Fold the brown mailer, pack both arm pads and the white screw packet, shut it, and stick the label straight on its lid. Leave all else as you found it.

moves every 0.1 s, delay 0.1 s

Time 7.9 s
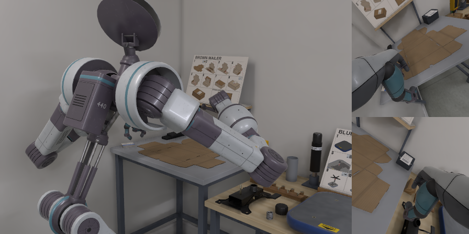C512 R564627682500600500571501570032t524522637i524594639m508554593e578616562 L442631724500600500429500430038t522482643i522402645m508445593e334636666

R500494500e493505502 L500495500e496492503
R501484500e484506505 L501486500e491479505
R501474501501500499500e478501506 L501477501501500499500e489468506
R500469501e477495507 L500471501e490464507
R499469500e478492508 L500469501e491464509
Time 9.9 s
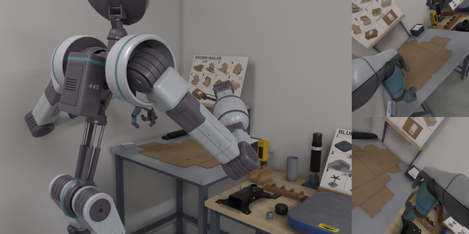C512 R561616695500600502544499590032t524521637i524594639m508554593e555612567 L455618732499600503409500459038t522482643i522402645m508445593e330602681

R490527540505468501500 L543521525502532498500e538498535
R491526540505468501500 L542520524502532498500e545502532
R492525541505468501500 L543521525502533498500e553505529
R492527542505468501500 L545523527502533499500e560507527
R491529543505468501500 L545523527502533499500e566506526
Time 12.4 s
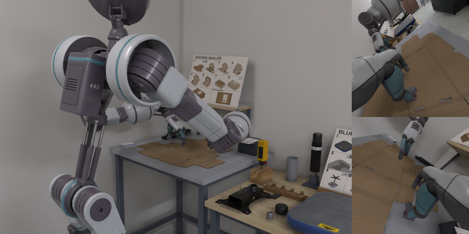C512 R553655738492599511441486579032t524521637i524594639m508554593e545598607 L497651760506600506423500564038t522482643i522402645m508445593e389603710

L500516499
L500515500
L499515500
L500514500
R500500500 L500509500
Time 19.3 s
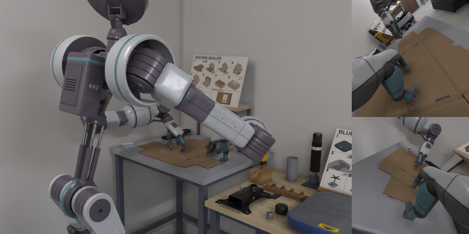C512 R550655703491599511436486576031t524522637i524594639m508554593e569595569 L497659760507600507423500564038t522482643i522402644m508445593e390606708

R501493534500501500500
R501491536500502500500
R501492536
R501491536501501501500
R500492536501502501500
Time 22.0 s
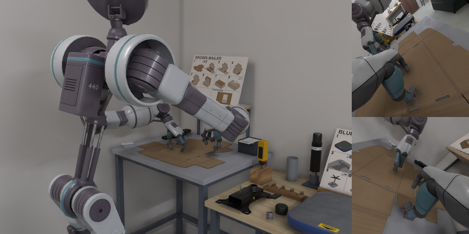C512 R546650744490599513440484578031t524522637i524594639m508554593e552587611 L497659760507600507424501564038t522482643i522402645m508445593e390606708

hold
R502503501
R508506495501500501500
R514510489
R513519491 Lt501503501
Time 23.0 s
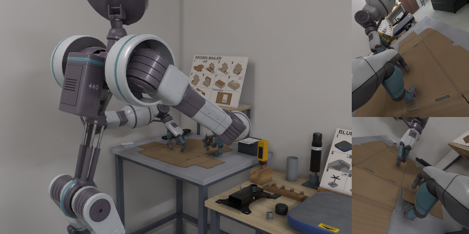C512 R548658743489598514440482578031t524522637i524594639m508554593e550591610 L497659760507600507423501564038t522482643i522402645m508445593e390606708

R492490511
R490483512501500501500
R488482515 Lt501502501
R486485517501500502500
R484489519502500502500
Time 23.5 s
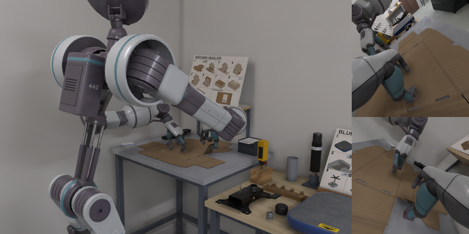C512 R542650748489598515440481578032t524522637i524594639m508554593e549588613 L497659760507600507423501564038t522482643i522402645m508445593e390606708

R483495520
R482500521501500501500
R481503522502500502500
R482510520e483498516
R483515519501500501500e484495517
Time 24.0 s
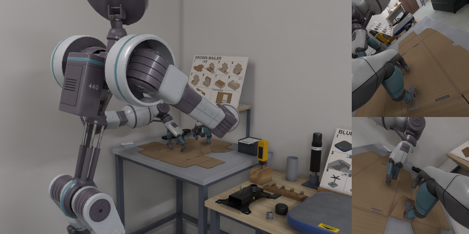C512 R532647758486597518441477577032t524521637i524594639m508554593e542586621 L497659760507600507423501564038t522482643i522401645m508445593e390606708

R485519517501500501500e483494517
R489518514501500501500e487494514
R501494504499501499500e508491500 Li499492502
R512469491497501497500e531487483
R521462475t500501499e546490466
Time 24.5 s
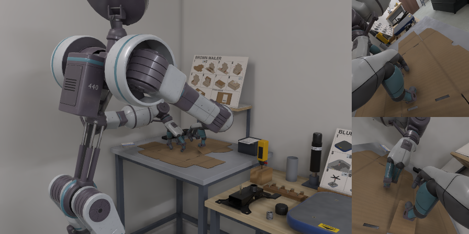C512 R527649763486597518441477578032t524522637i524594639m508554593e537583628 L496659760507600506423502564038t522481642i522401645m508445593e390606708

R522472461
R522485453t499500500
R520489452499499501500t500499501
R518500450e533506449
R517509449e528508448 Lt502502501i499493503
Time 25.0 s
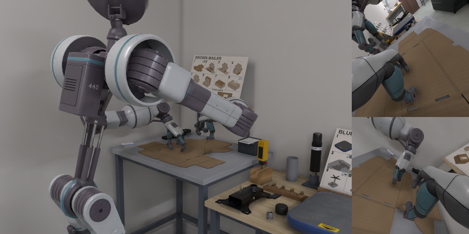C512 R537636741489598517440479578032t523522637i524594639m508554593e560581605 L497659760507600507423501564038t522482642i522401644m508445593e390606708

R517515448e523510447
R517517448e519510448
R517522453498499501500e514509456
R517530459497498500500
R516539466495496498500
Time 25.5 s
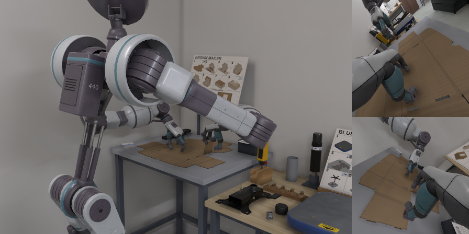C512 R545644714489598516440480577032t524522637i524594639m508554593e572585578 L497659760508599506423502564038t522482643i522402645m508445593e390606708

R516542472495496497500
R511529485496497498500
R505513495
hold
Lt501501501
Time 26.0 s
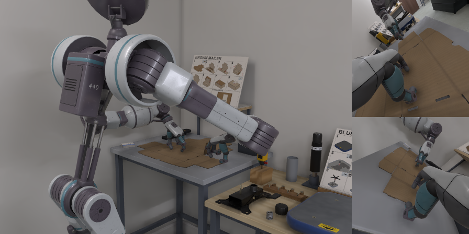C512 R550656703491599511436486575032t524521637i524594639m508554593e572590571 L497659760508600506424502564038t522482643i522402645m508445593e390606708

R501504502
R501513503
R500522503
R498519505
R496508508e498500506 Li499492502
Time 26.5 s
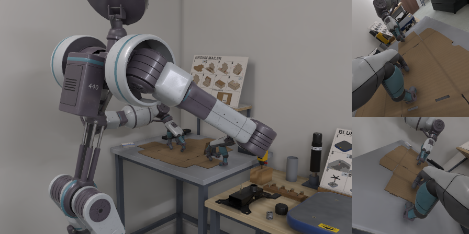C512 R550661704491599511436486575031t524522636i524594639m508554593e570591572 L497659760508600506423502564038t522482643i522402645m508445593e390606708

R493507509
R492507509
R495507507
hold
hold
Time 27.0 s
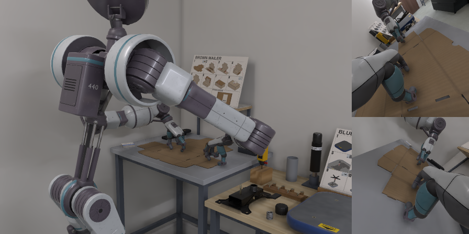C512 R548661706492599510436487576033t524521636i524594639m508554593e570591574 L497659760507599507423501564038t522482643i522402645m508445593e390606708

R498503505t500501501
R498498505
R499494505501500502500
R499491505t501503500
R498490506501500501500t501504499 Li499492502
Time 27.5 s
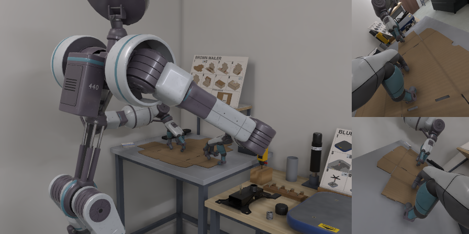C512 R547659706491599510436486576035t524519638i524594639m508554593e570591574 L497659760507600506423502564038t522481643i522401645m508445593e390606708

R497490506501499501500t500504498
R496490506t500505498
R494490508501500502500t499506497
R490485512t499506497
R485479516502500502500e502493509
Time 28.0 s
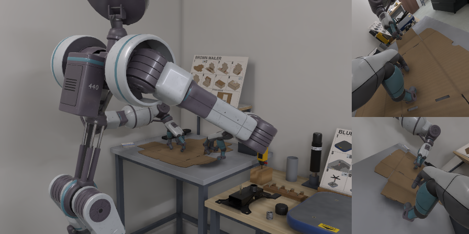C512 R547652707490599512436485575035t525519638i524594639m508554593e571589574 L497659760507600507423501564038t522482643i522402645m508445593e390606708

R479478522t498507496e500493514 Li499492502
R476484525502499503500e496497518
R476491526502500503500
R476496526502500502500
R477502526502500502500t500500501 Lt502502501
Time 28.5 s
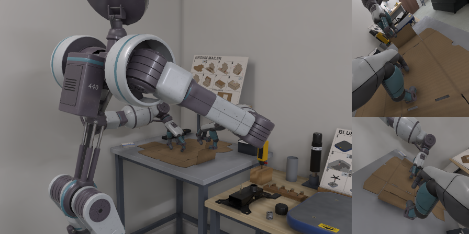C512 R536642717487598515436481575028t523525634i524594639m508554593e571586581 L497659760507600507423501564038t522481642i522401645m508445593e390606708

R479504521502500502500 Li499493502
R488497497501502501500t501499502
R497485473500506500500
R495487470499513499500t500499501e520490462 Li499494502
R483498481499519500500t501499501e512496473
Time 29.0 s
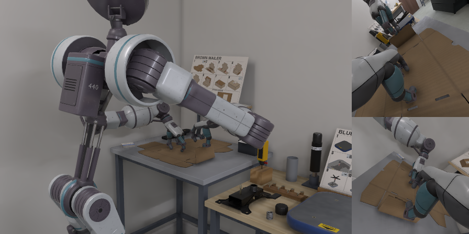C512 R529638716488598517441479578030t523524636i524594639m508554593e571586581 L497659760507600506424502564038t522481642i522401644m508445593e390606708

R475505492500523501500
R474508497500524501500t501498500
R475508498500525501500t500499500
R474508498500527500500
R472509498501529500500
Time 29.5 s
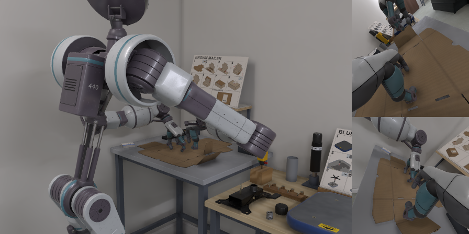C512 R516640711495598520479480596032t524522637i524594639m508554593e570593571 L497659760507600507423501564038t522481642i522401644m508445593e390606708

R468513501500532500500
R466520504498534500500 Li499494503
R464524507497534500500e436546525
R464526508497534499500e433539530
R463527508496534499500e430533533
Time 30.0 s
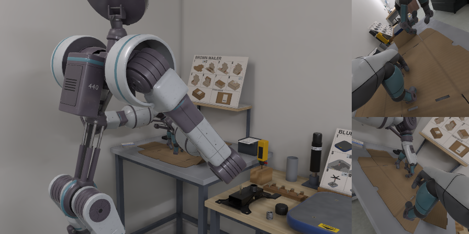C512 R499648711504598518535482592032t524522637i524594639m508554593e544618575 L497659760507600507423501564038t522482643i522402645m508445593e390606708

R462528507496534500500e427527534 Lt501502501
R472520506497526500500e445516527
R487511504497513499500
hold
Li499494502
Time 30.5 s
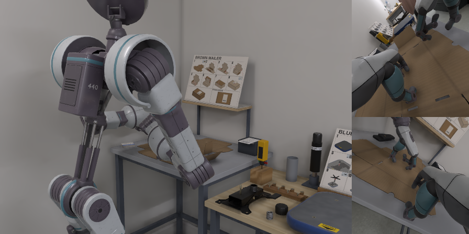C512 R486656713509599511570486570032t524522637i524594639m508554593e516630588 L497659760508600506423502564038t522482643i522402645m508445593e390606708

R501504501
hold
Li499493502
R500503502500500500500
Lt501501501
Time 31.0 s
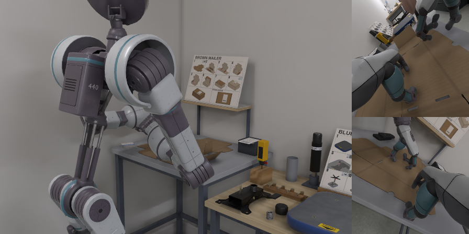C512 R486657712510599510569486571032t524522637i524594639m508554593e516630589 L497659760508600506423502564038t522482643i522402645m508445593e390606708

hold
hold
R502512504
R502521506
R504518507
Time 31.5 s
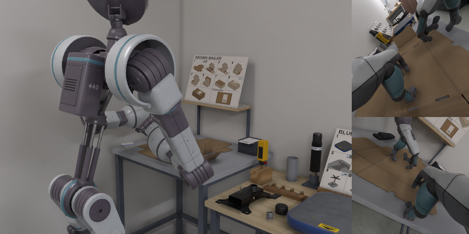C512 R486660713510599510569486571032t524522637i524594639m508554593e515630589 L497659760507600507423502564038t522482643i522401645m508445593e390606708

R507508509
R509504509
R508504509
R506504507 Lt501502501
R506505506t501501500
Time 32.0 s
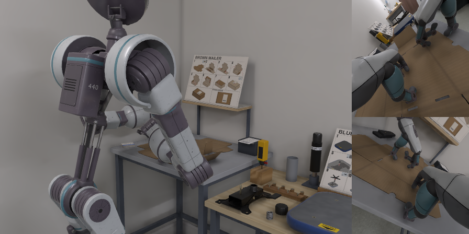C512 R488662716509599510569487571033t523520637i524594639m508554593e515630589 L497659760508599507423502564038t522481643i522401645m508445593e390606708

hold
Lt502502501
R505505505t501503500
R504501504
R504497504t501504499e503497503
R503493504e504496504 Li499494501
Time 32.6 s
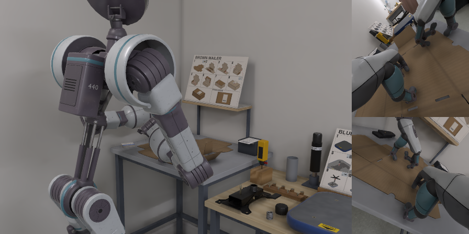C512 R488661716509599510569487571034t524519638i524594639m508554593e515630590 L497659760508599507423502564038t522482643i522402645m508445593e390606708

R503489504t501505498
R503489505
R504489506501501499500t501505497 Lt502503501i499494502
R505490506t500504498
R504491506t499499500
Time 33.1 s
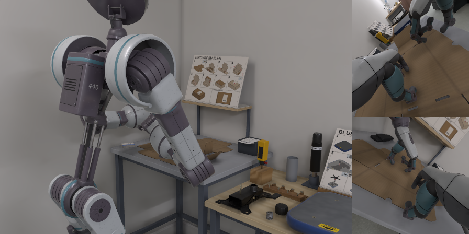C512 R489655717511599511570485570030t525524636i524594639m508554593e516628591 L497659760507600507423501564038t522482643i522401644m508445593e390606708

R508485510500500499500t499497501
R513479514501500499500 Lt501502501
R518479517501502498500e509489514
R521484520501504498500e507488516
R523490522501507498500e501490517
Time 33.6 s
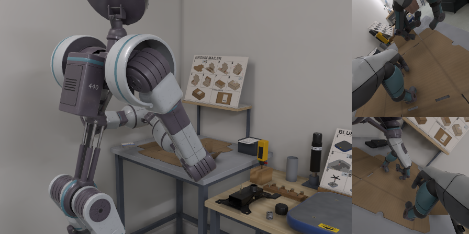C512 R495645722513598512571482568032t524522636i524594639m508554593e519625596 L497659760507600507423501564038t522482642i522401644m508445593e390606708

R524495523502509499500e499490517 Li499494503
R524504522502510498500e506484519
R525511521501511498500e514477522
R522520519501512498500e515476523 Lt501501501
R519525517501512498500e512477522
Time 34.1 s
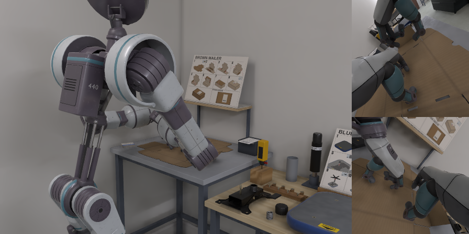C512 R508645733519598512581478554032t524522636i524594639m508554593e521617606 L497659760508599507423502564038t522482642i522402645m508445593e390606708

R517528515501510498500e509479520
R515528514501508498500e507479519
R511532510501505499500e507481515
R507531507e507484512
R504521504e505491506
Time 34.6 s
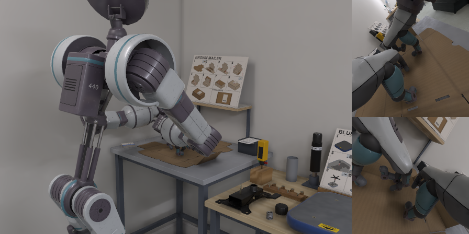C512 R515660738524596511587473541032t523522636i524594639m508554593e526605617 L497659760508600506423502564038t522482643i522401645m508445593e390606708

R503514502
R504513502499500500500
R504510502t502497503
R502500500e509491503
R499488497t502496504e515485505
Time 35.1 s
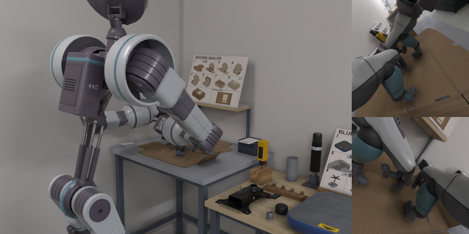C512 R515661739521597510588476541029t523524634i524594639m508554593e528602618 L497659760508599507423502564038t522482643i522402645m508445593e390606708

R495478495500500499500t501495503e514487502
R492474492499500501500t500499501e510492499
R489475490t500501499
R487477489498500502500t499502499
R485482486498500502500 Li499494502
